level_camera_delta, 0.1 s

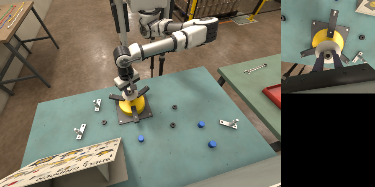R -84 528 399, 0 100 1, -79 0 -61, 27. Base. Camera 679, -4 81 59, 100 5 0

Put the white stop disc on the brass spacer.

R500520500500500500473 B500500500
